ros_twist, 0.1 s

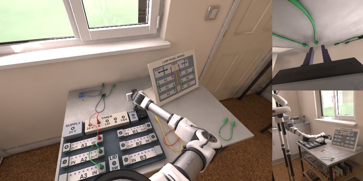R 870 -170 32, 82 2 -57, -2 100 0, 26. Base. Camera 249 -23 668, 70 -20 -69, -28 -96 0

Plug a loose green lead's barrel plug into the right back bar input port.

twist: {linear: {x: 0.011, y: -0.002, z: -0.023}, angular: {x: 0.00, y: 0.00, z: 0.00}}
gripper: {position: 0.026}
cmd_vel: {linear: {x: 0.000, y: 0.000}, angular: {z: 0.00}}
